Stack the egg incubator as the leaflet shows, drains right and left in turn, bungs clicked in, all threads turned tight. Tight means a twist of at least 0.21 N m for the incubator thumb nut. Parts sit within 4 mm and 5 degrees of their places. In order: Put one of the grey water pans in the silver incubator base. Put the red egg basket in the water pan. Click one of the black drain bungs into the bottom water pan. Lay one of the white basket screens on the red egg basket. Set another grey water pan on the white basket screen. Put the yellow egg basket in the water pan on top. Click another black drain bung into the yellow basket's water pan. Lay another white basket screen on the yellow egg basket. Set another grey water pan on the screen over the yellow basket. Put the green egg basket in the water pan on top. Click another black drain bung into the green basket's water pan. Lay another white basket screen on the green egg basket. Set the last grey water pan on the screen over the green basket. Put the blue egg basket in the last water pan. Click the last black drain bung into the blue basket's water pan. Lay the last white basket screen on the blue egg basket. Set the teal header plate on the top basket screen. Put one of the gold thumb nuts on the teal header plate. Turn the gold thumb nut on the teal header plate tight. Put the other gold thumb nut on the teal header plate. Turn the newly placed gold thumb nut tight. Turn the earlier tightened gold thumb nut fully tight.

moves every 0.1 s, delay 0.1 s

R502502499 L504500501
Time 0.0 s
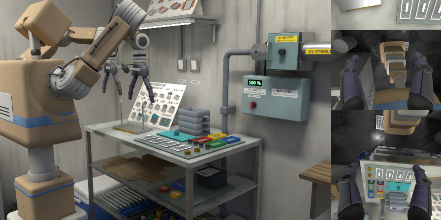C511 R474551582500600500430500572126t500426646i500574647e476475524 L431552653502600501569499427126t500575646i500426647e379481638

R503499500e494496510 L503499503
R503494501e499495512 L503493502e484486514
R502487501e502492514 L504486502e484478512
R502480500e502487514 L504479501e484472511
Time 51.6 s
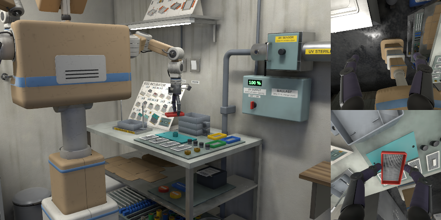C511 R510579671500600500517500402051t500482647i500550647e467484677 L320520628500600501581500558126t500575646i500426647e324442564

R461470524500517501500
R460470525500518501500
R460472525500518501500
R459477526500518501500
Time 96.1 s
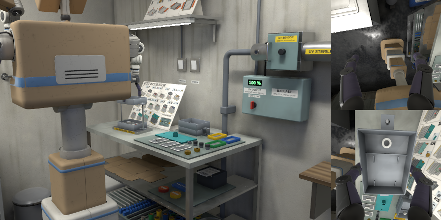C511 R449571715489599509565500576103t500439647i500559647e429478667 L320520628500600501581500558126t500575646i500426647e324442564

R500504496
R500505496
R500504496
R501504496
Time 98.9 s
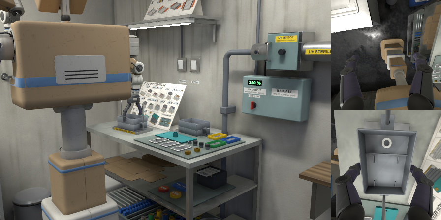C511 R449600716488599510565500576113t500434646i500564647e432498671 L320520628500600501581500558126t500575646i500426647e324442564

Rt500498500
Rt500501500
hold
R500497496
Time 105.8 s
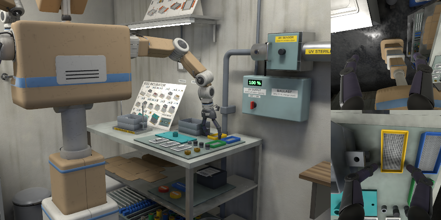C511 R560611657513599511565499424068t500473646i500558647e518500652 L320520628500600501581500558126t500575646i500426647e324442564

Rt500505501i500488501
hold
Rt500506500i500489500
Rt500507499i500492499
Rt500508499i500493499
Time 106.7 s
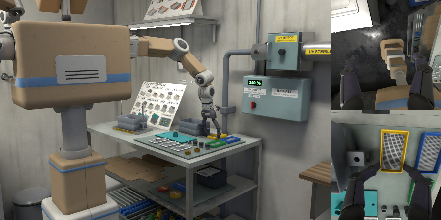C511 R560611657513599511565499424051t500480647i500548647e518500652 L320520628500600501581500558126t500575646i500426647e324442564

Rt500512496
hold
hold
R499493499
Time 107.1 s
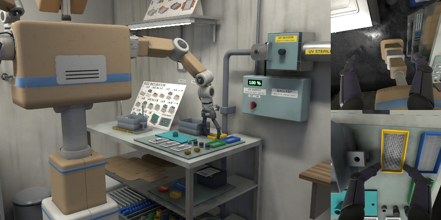C511 R560611657513599511565499424051t500481647i500549647e518500652 L320520628500600501581500558126t500575646i500426647e324442564

R496485499500501500500
R489478498500504500500
R483475498500506500500e472482527 Le505511516
R481477498501506500500
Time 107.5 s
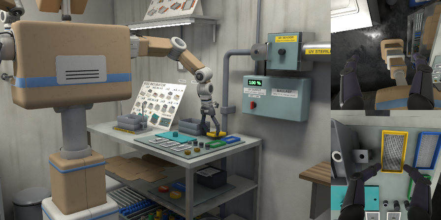C511 R557605657514599510562499422051t500481647i500549647e512495659 L320520628500600501581500558126t500575646i500426647e324442564

R483482498501505500500
R490490498500504501500
hold
hold
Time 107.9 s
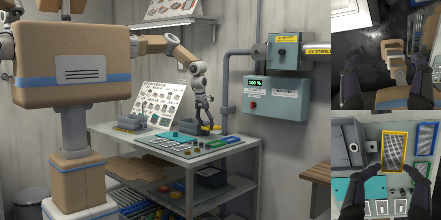C511 R551598657514598510556500417051t500481647i500549647e508492662 L320520628500600501581500558126t500575646i500426647e324442564

hold
R493493501500502500500
R484484506500506499500
R475474511500510499500
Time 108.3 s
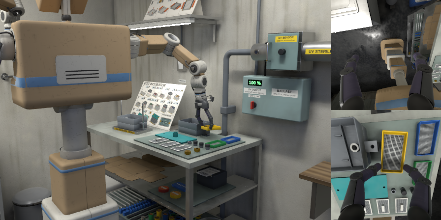C511 R549597658514599509555500416051t500481647i500549647e504490665 L321519628500600501581500558126t500575646i500426647e324442564

R469468514501513500500
R465466516501515500500
R463468517500516500500
R460471519500515500500
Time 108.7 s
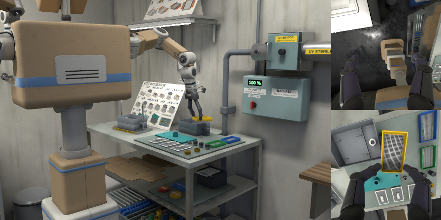C511 R536584664517598507538500407051t500481647i500549647e486478672 L320520628500600501581500558126t500575646i500426647e324442564

R457474521500516500500
R456479520500516500500
R453483522500516499500
R453486522500515499500e437487493
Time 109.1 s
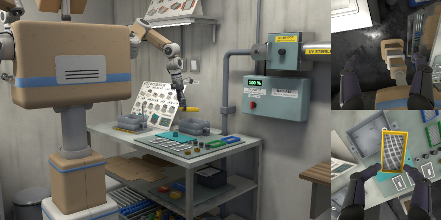C511 R518574674519598503515500401051t500482647i500549647e462469673 L320520628500600501581500558126t500575646i500426647e324442564

R454487522500515500500e444488489
R453487523500515500500e449491486
R453488522500515500500e455495486
R453488523500515499500e461495485
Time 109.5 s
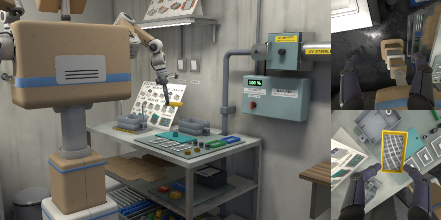C511 R498568684521598499494500400051t500482647i500549647e443463667 L320520628500600501581500558126t500575646i500426647e324442564

R453488523500516499500
R453488524500516500500
R454489525500516500500
R455491528500515500500
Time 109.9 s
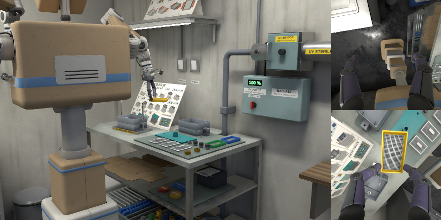C511 R478563694521598494471500404051t500482647i500549647e434460661 L320520628500600501581500558126t500575646i500426647e324442564

R457493530500515500500
R460496532500516500500e506518514
R461499533500516500500e510528521
R463505533500515499500e516539527
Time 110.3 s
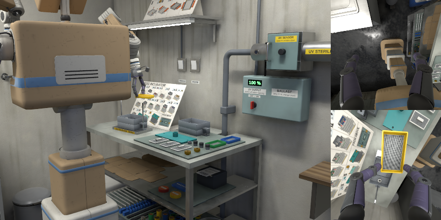C511 R460561708520597488451500413051t500482647i500549647e434463663 L320519628500600501581500558126t500575646i500426647e324442564

R466513530499514499500e525548531
R479528519500509500500e523553528
R491544507501505500500e517558523
R498554497
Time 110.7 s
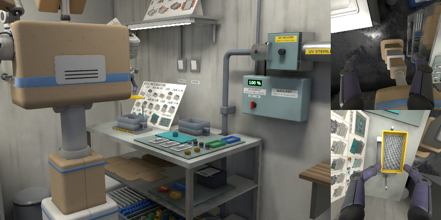C511 R448569720519597484437500422051t500482647i500549647e438478672 L320520628500600501581500558126t500575646i500426647e324442564

R500553493
R501544491
R502533490e515546507
R501518491500499501500e515535505
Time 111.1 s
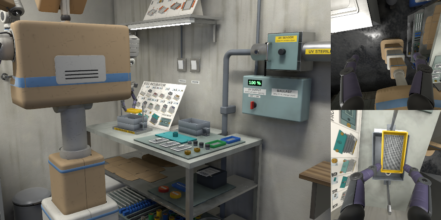C511 R447588720519597484436500423051t500482647i500549647e440493674 L320520628500600501581500558126t500575646i500426647e324442564

hold
hold
hold
R500500490
